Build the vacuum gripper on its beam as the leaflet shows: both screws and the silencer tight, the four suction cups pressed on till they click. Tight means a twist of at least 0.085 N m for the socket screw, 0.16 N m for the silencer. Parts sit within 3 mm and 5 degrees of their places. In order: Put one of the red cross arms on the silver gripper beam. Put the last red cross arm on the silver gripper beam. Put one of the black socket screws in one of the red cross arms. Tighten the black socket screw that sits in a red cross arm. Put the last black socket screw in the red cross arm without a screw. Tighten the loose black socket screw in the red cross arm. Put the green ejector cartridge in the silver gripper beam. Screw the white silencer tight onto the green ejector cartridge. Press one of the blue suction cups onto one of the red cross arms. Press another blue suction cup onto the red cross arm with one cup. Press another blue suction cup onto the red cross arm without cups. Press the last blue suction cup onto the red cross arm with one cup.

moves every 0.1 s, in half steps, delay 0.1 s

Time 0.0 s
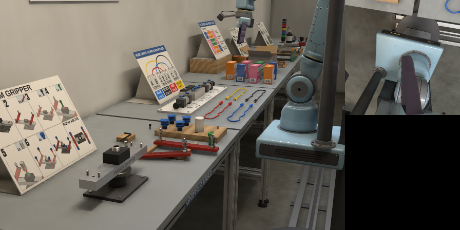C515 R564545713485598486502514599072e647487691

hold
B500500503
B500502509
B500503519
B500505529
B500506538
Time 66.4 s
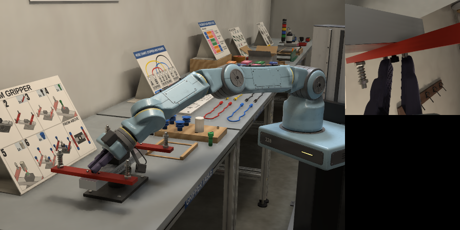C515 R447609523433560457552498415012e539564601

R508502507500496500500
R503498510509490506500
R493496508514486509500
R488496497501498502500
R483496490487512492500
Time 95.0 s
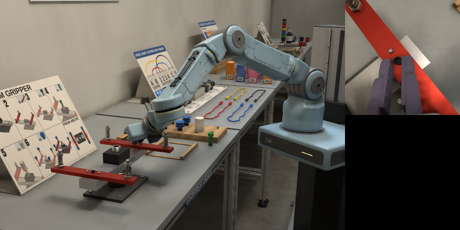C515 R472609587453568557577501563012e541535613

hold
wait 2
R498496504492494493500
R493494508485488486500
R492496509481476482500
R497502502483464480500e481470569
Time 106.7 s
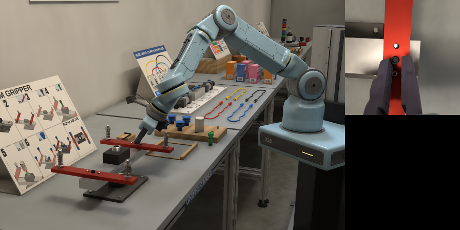C515 R470609588447584508513499599013e536522640

R482504496
R499502488
R521500484494510502500
R530498493490516503500
R520498503503494500500
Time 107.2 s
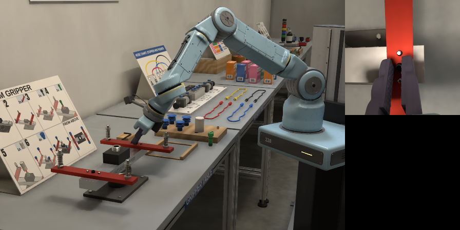C515 R471610587447584509524505597012e536522639

R498498514519470496500e499498516
R479500516510484497500
R473504508493512500500
R483504498
R499502488
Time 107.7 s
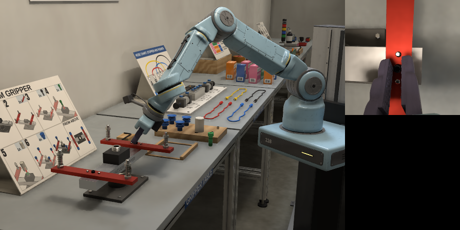C515 R468609588447584508518502598012e535523640

R518500487494510502500
R527500492488516501500
R517498502503494498500
R496498515519470496500
R479500516509484498500
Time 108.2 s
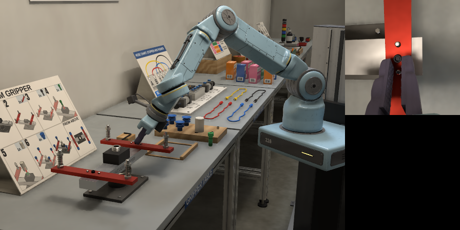C515 R471609588447585509513498599013e537522640

R475502506491512502500
R483504498
R500504487498504501500
R519500486494510502500
R526498491488520501500
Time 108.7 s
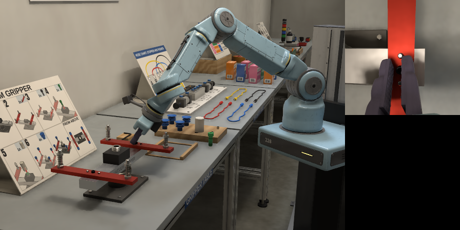C515 R469610588447584509521503598012e536523639

R513498498497506500500e501496504
R494500505509486498500
R489500506507486500500
hold
hold
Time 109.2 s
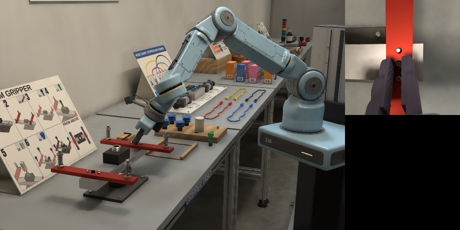C515 R470609588447584509519502598012e536523640

R498500501500480497500
R497500500499458496500
R496500501499452496500
R496500498500454497500
R499502498500472497500
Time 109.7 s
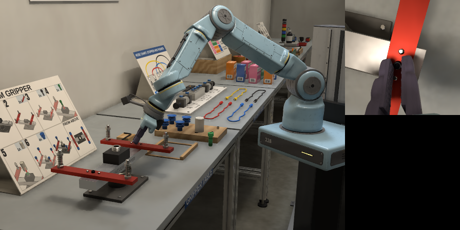C515 R469609587449586491486501599012e534522648

hold
hold
hold
R500498497
R502500496500500500488
hold
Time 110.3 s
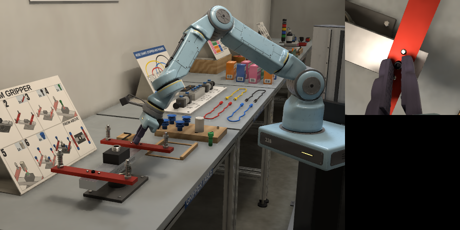C515 R469609587450586489482502598010e534522649

R500500500
hold
R500500500500502500500
R500500500500510500500
R500500500500518500500e500504490
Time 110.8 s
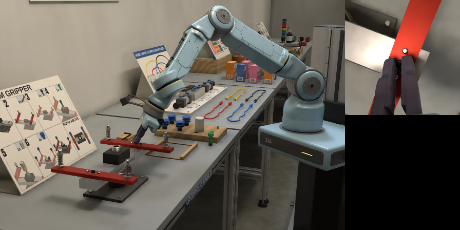C515 R469609587450586491485502599008e534522648

R500500503500522500500
R500500503500522500500
R501500502500522500500
R501500502500522500500
R501500502500522500500
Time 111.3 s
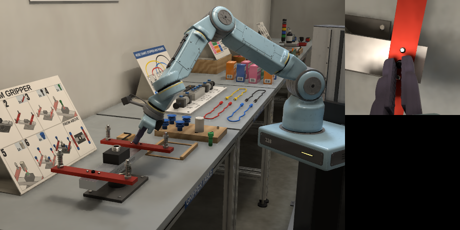C515 R469609587449586500504502600008e535523645

R501500502500522500500
R501500502500522500500
R501498502500522500500
R501498502500524500500
R501498502500524500500
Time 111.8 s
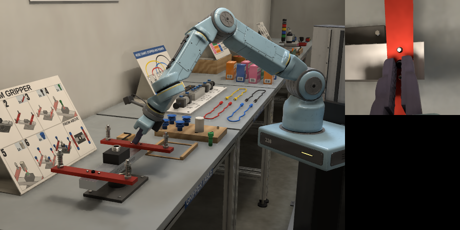C515 R470609587451586511524502597008e535523639

R501498502500522500500
R501498502500520500500
R498498501501514502500
hold
R498498501
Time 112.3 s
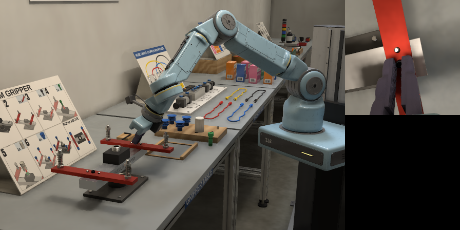C515 R470609587454586519540501592008e536525634

hold
R498498501500500500514
R500498503500500500504
hold
hold
hold
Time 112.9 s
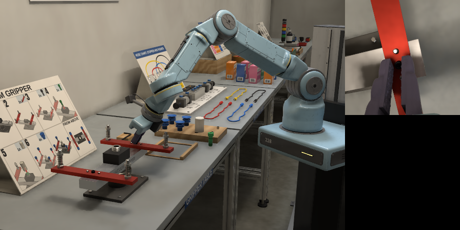C515 R470609588454586519540501592012e536525634

hold
R501500502
hold
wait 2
R506478501
R518458507500502500524e515470516
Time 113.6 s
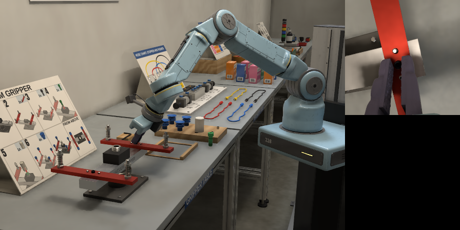C515 R470609588454586519540501592012e536525635

R535458534499510498500
R549476566498518497500
R562486586498522497500
R572490593499524498500
R578498594500526497500e536448551
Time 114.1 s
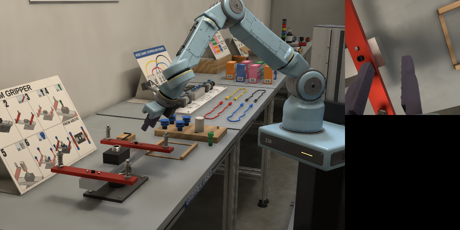C515 R485601605458587525554502584036e545509646

R582506593500526497500e534454549
R584510592500526497500e536458541
R586512588500526497500e536462535
R587514590500526497500e537466532
R586516588502526499500e534470529
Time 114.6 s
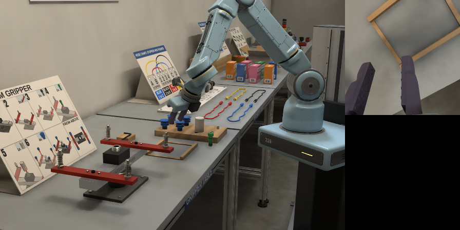C515 R508603631467588534573500569036e555497657

R585520584503526500500e530476523
R587524580503526500500e523482518
R589530576503526500500e512488513
R583534568503524500500e500498510
R567530553503518500500e496504508
